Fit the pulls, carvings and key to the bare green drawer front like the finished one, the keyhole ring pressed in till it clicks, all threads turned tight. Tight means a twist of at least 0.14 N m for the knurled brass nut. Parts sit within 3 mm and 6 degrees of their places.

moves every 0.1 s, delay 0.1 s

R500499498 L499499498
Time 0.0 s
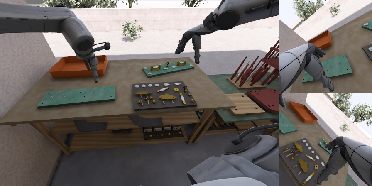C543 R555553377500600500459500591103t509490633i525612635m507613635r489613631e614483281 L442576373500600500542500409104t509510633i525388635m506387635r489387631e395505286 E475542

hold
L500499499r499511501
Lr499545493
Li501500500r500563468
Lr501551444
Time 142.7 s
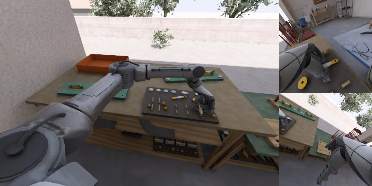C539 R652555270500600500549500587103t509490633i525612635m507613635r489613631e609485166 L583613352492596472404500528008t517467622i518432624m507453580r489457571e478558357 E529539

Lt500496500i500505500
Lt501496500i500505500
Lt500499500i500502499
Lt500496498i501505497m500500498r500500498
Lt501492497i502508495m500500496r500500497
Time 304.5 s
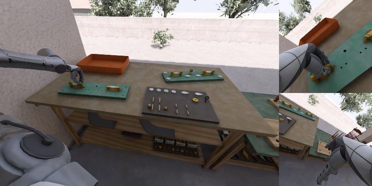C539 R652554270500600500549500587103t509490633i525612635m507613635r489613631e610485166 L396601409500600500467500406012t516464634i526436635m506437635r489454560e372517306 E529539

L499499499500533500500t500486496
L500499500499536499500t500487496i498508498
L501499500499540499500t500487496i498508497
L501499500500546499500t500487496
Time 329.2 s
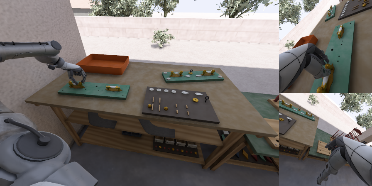C539 R652554270500600500549500587103t509490633i525612635m507613635r489613631e610485166 L396601409499600498429498429023t515469635i526430636m507431635r489455562e373521311 E529539

L500499499502466500500r500501506
L501498499502468500500r500500504
L502498499502469500500t500499499
L502499499501468500500r500500502
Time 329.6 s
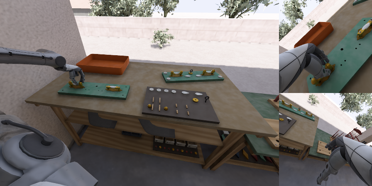C539 R652554270500600500549500587103t509490633i525612635m507613635r489613631e610485166 L396601409500600499473499404023t515469635i526430636m507431635r489457570e373516306 E529539

L502499499501466500500
L501499499501464500500
L500499499501459500500
L500499500501453500500
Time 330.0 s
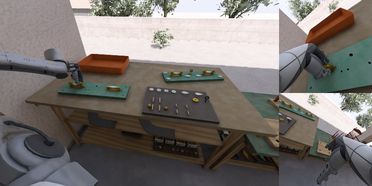C539 R652554270500600500549500587103t509490633i525612635m507613635r489613631e610485166 L396602409500600499523499403022t515468634i526430636m507431635r489457572e373517308 E529539

L500498500501449501500
L500499499500449501500
L501500499499455500500e512533533
L501500499499462500500
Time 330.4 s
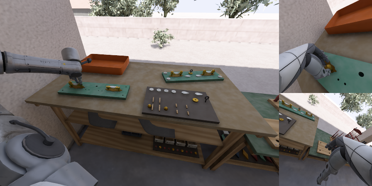C539 R652554270500600500549500587103t509490633i525612635m507613635r489613631e610485166 L396601409501600501582500443022t515469634i526430636m507431635r489457572e375530319 E529539

L501499499499472501500
L501501498499480501500
L501501498499487500500t500499500
L501500499499492500500t500499501
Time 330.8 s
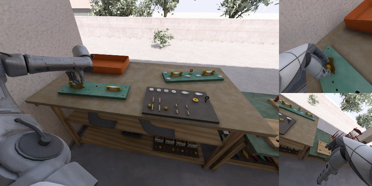C539 R652554270500600500549500587103t509490633i525612635m507613635r489613631e610485166 L396602409500600500598500478022t515469634i526430636m507431635r489457572e379536326 E529539

L500499499
L500499499500499500500
hold
hold
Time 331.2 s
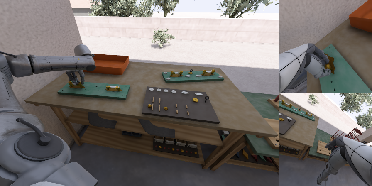C539 R652554270500600500549500587103t509490633i525612635m507613635r489613631e610485166 L396602409500600500599500483022t515468635i526430636m507431635r489457572e379537326 E529539

Lt501495499i500505499m500503500
Lt501493499i500507499m500505500
Lt500498499
Lt500499500i499505500m500505500
Li499502500m500501500
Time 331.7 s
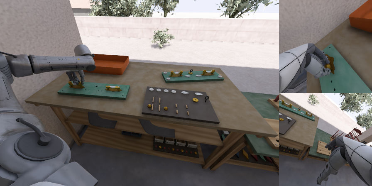C539 R652554270500600500549500587103t509490633i525612635m507613635r489613631e610485166 L396602409500600500599500483016t516467635i526436635m507435636r489457572e379537326 E529539

Lt501493498m500501499r500499499
Lt501486496i499503498m500503498r500500497
Lt502483495i499505498m500506497r500500497
L500499498t501484496r500500497
Lt501485495i499506498r500500497
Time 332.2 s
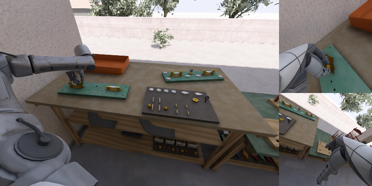C539 R652554270500600500549500587103t509490633i525612635m507613635r489613631e610485166 L396602409500600500599500483013t516465634i525437635m507436635r489457569e379537326 E529539

L499499499500502500500t501486496r500500497
L499499499500507500500t501486496r500500497
L499499499500516500500t501485496r500499497
L499499499500526500500t501485495r500499497
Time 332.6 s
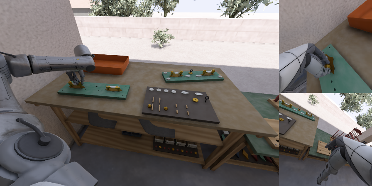C539 R652554270500600500549500587103t509490633i525612635m507613635r489613631e610485166 L396602409500600500597500476013t516465634i525437635m507436635r489457565e378535324 E529539

L499499498500535500500t501485495r500499497
L499499498500545500500t501485496r500499498
L499499499500550500500t501485496
L499499499501552499500t501485496r500498499
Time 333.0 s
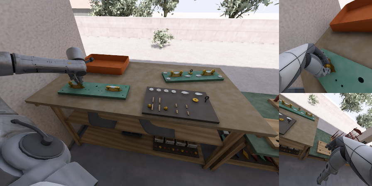C539 R652554270500600500549500587103t509490633i525612635m507613635r489613631e610485166 L396602409499600499569500428013t516465634i525437635m507436635r489455561e373524313 E529539

L499499498501551499500t501485495
L499499498500545499500t501485495
L499499499500541499500t501486496
L498499499500537499500t500486496
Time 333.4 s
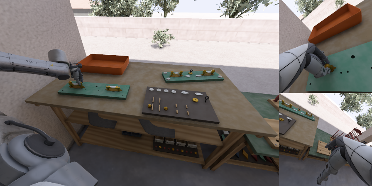C539 R652554270500600500549500587103t509490633i525612635m507613635r489613631e610485167 L397602409499600499506499400013t516465634i526437635m507435635r489453560e373516306 E529539

L498499499501533500500t500486496
L498499499501531500500t500486496
L498499499500532500500t500486496
L499499500499535500500t500487496
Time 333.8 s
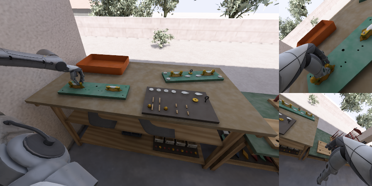C539 R652554270500600500549500587103t509490633i525612635m507613635r489613631e610485166 L396602409499600500459500409013t516464634i526436635m507435635r489453560e372518308 E529539

L500499500499537499500t500487496
L500499500500541499500t500487496
L500499500500548499500t500487496m499507497
L500499500500551499500t500487496
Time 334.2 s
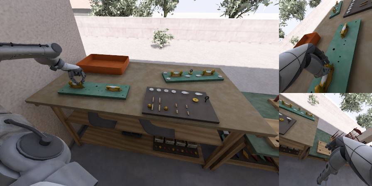C539 R652554270500600500549500587103t509490633i525612635m507613635r489613631e610485166 L396602409499600500416500446013t516464634i526435635m507435635r489453560e375528318 E529539

L500499500500553500500t500487496e528537547
L501499499500549500500t500487496
L501498499499542500500t500488496i499508497
L501499499499533500500t500488496
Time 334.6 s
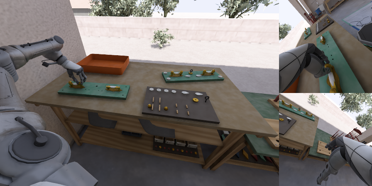C539 R652554270500600500549500587103t509490633i525612635m507613635r489613631e610485166 L396602409501600501401500516013t516464634i526435635m506435635r489453560e387541335 E529539

L501499498499524501500t499488496
L501498498499514501500t499488496
L501498498500506501500t499487496i498507498
Lt499487496
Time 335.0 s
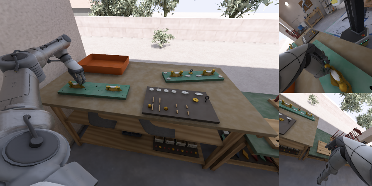C539 R652554270500600500549500587103t509490633i525612635m507613635r489613631e610485166 L396602409501600500410501544013t516465634i526436635m506435635r489453560e394544341 E529539

Lt499487496m500506498
Lt499487496
L501498499500497500500t500493498i500503499m500503499
L501497499500492500500t500499500i501500500m500500499
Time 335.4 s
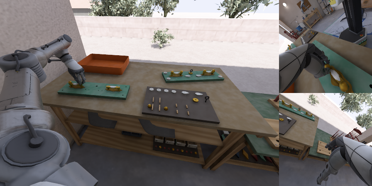C539 R652554270500600500549500587103t509490633i525612635m507613635r489613631e610485166 L396602409500600500410500544013t516465634i526436635m506435635r489453560e393544340 E529539

L500497499500484500500t500501500i500499500m500499500
L500497498500474500500e476487479
L500497498501464500500t500501500i499499500m500499500
L500498498501456500500t500501500i500499500
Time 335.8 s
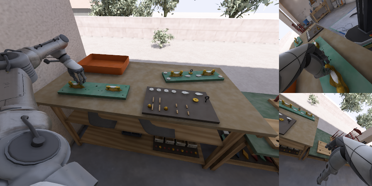C539 R652554270500600500549500587103t509490633i525612635m507613635r489613631e610485166 L396602409499600499401499516016t516466634i526435635m507434635r489453560e384538331 E529539

L500498498501450499500t500502500i500498500m500498500
L500498499501448499500m500498500
L500498498501451499500i500498500r500501502
L500499498501456500500i500498500m500499500r500502505
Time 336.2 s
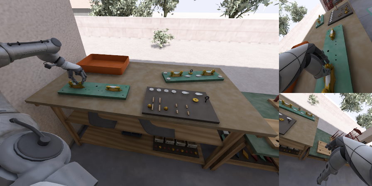C539 R652554270500600500549500587103t509490633i525612635m507613635r489613631e610485166 L396602409499600499416499446020t516468634i526432635m507432635r489453561e374525315 E529539

L500499498501460500500m500499500r500503507
L500498499502464500500r500502507
L501498499502468500500r500501505
L502498499502470500500r500500503
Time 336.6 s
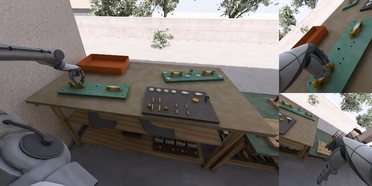C539 R652554270500600500549500587103t509490633i525612635m507613635r489613631e610485166 L396602409500600499458499409021t516468634i526431635m507431635r489457569e373517307 E529539

L502499499501469500500e499496495
L502499498501467500500r500500501
L501498499502465500500
L500499500501461500500
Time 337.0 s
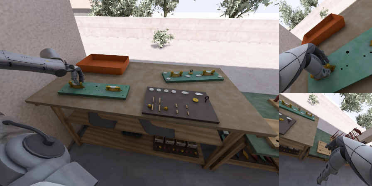C539 R652554270500600500549500587103t509490633i525612635m507613635r489613631e610485166 L396602409500600499504499400021t515468634i526431635m507431635r489457571e372516306 E529539

L500499500501455500500
L500499500501450500500
L500499500500448501500
L501499499499452501500
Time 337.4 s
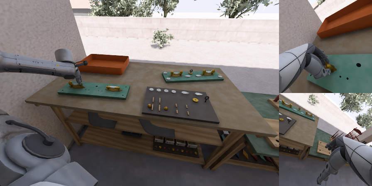C539 R652554270500600500549500587103t509490633i525612635m507613635r489613631e610485167 L396601409501600501566500424021t515468634i526431635m507431635r489457571e374525315 E529539

L502499499499459500500
L501500498499468500500
L501500498499477501500
L501501498499485501500
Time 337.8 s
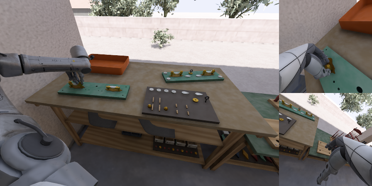C539 R652554270500600500549500587103t509490633i525612635m507613635r489613631e610485166 L396601409500600501596500471022t515469634i526431635m507431635r489457571e378536324 E529539

L501501499499491500500
L500500499500494500500
hold
hold
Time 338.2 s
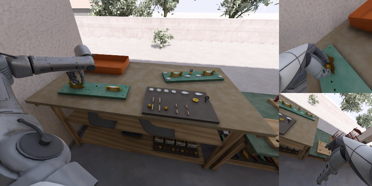C539 R652554270500600500549500587103t509490633i525612635m507613635r489613631e610485166 L396602409500600500599500484022t515469634i526431635m507431635r489457571e379538326 E529539

hold
Lt501497500i499504500m500503500
Lt501495500i499505500m500504500
Li500505500m500504500
Lt500501500i500505500m500504500
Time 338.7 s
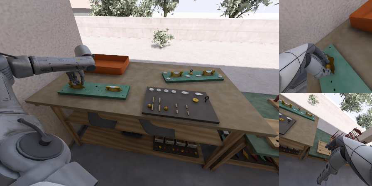C539 R652554270500600500549500587103t509490633i525612635m507613635r489613631e610485166 L396602409500600500599500483016t516466634i525435636m507434635r489457571e379538327 E529539

Li500501500m500504500
Lm500505500
Lt501494499i499503499m500501499
Lt501489497i499506498m500502498r500500498
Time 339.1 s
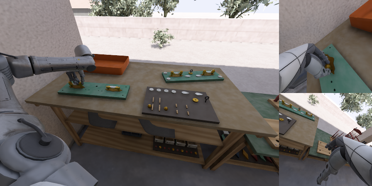C539 R652554270500600500549500587103t509490633i525612635m507613635r489613631e610485166 L396602409500600500599500483015t516467634i525436636m507437636r489457571e379538326 E529539

Lt501486496i499507498m500504497r500500497
Lt501490497i499506498m500504498r500500497
Lt500491497r500500497
Lt500491498r500500497
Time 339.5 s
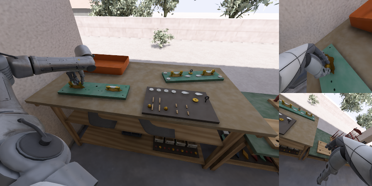C539 R652554270500600500549500587103t509490633i525612635m507613635r489613631e610485166 L396602409500600500599500483012t516466634i526437635m507437635r489457568e379538326 E529539

L500498499500503500500t500490498r500500497
L500498499500508500500t500490498r500499497
L500498499500517500500t500490497r500499497
L500499499500526500500t500490497r500499497
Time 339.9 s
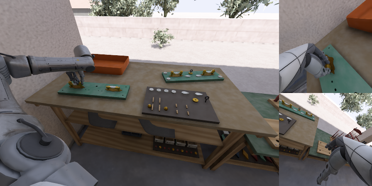C539 R652554270500600500549500587103t509490633i525612635m507613635r489613631e610485166 L396602409500600500596500471012t516466634i526437635m507437635r489456563e378536324 E529539

L500499499500536500500t500490497
L500498499500546499500t500489497i499506498r500499498
L500498499500551499500t501487496i499507498m500504498
L500499498501553499500t501485496m500505498r500498499
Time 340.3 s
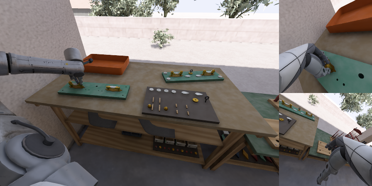C539 R652554270500600500549500587103t509490633i525612635m507613635r489613631e610485166 L396602409499600499561500420012t516465634i526437635m507437634r489455561e373524313 E529539

L499499498501550499500t501486496
L500498498500544499500t501486496
L499499499500540499500t500487496i498508497
L499499499500536499500t500487496
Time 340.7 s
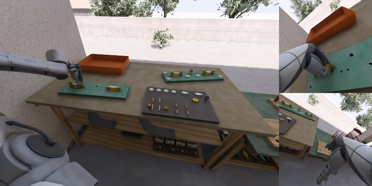C539 R652554270500600500549500587103t509490633i525612635m507613635r489613631e610485166 L396602409499600499498499400012t516464634i526437636m507437635r489453560e373515306 E529539

L499498499501532499500t500487496
L499499499500530500500t500488496i498509497
L499499499500531500500t500487496
L499499499500534500500t500488496
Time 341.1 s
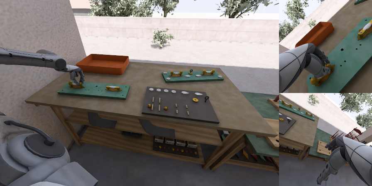C539 R652555270500600500549500587103t509490633i525612635m507613635r489613631e610485166 L396602409499600500453500412012t516464634i526436636m507437635r489453560e372517308 E529539

L500499499499536500500t500488496
L500499499499539499500t500488497
L500498499499546499500t500488497
L500498499499551500500t500488497e518537541
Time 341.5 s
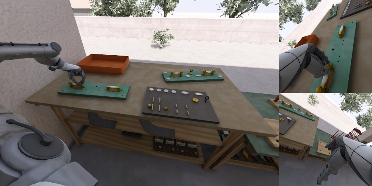C539 R652554270500600500549500587103t509490633i525612635m507613635r489613631e610485166 L396602409500600501412500453012t516464634i526437636m507437635r489453560e375527317 E529539

L500499499499552500500t500488496
L501498499499550500500t500488496
L500499499499543500500t500488496
L500499498499534501500t500488496
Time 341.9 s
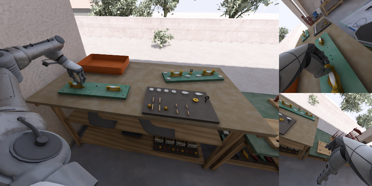C539 R652554270500600500549500587103t509490633i525612635m507613635r489613631e610485166 L396602409501600501402501522011t516464634i526436636m507436635r489453560e386541334 E529539

L501498498499524501500t500488496
L501498498499515501500t500488496
Lt500488497
L500498498499502501500t500488496
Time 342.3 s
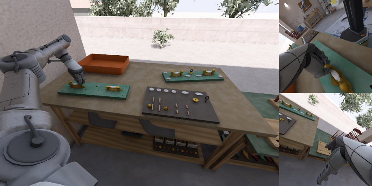C539 R652554270500600500549500587103t509490633i525612635m507613635r489613631e610485166 L396602409501600501411501545012t516464634i526437636m507437635r489453560e394545340 E529539

Lt499492498i499507498m500503499
Lt499492498
Lt499492498
L500498498500497500500t500495499i499504499m500502500e500495500
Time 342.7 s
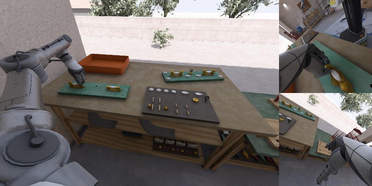C539 R652554270500600500549500587103t509490633i525612635m507613635r489613631e610485166 L396602409501600500411501545012t516465634i526437636m507436635r489453560e394545341 E529539

L500497498500492500500t500499500i499500500m500501500e494493495
L500496498500485501500t500500499i500499500m500499500
L500497499501475501500t500500499
L500498499501465500500t500501499i500499499m500499499
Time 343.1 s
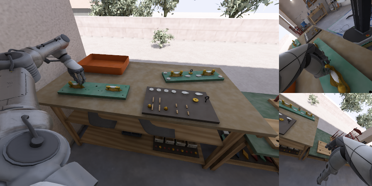C539 R652554270500600500549500587103t509490633i525612635m507613635r489613631e610485166 L396602409499600500403499524015t516466634i527435636m507434636r489453560e388541335 E529539

L500497498501456499500t500501500
L501497499501450499500t499504500i499497499m500497499
L501498498501448499500i499496500m500497499
L500498498501451499500t500501500i500497500m500497500
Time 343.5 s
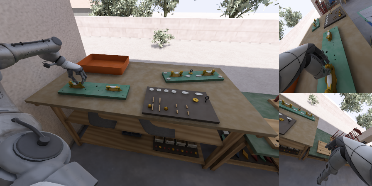C539 R652554270500600500549500587103t509490633i525612635m507613635r489613631e610485166 L396602409499600499410499456021t515469634i526432635m507432635r489453560e376528318 E529539

L500498498501456500500i500498500r500502505
L500499499501460500500r500503507
L501499499502464500500r500503507
L501498499502467500500r500501505
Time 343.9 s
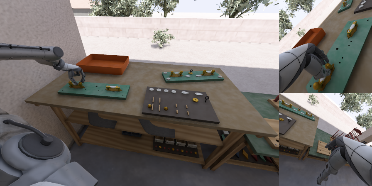C539 R652554270500600500549500587103t509490633i525612635m507613635r489613631e610485166 L395602409499600499451498413023t515468634i526430635m507430635r489456567e373518308 E529539

L502498499501469500500r500500504
L502499499501469500500
L502499499501467500500i500501500
L502498499502465500500
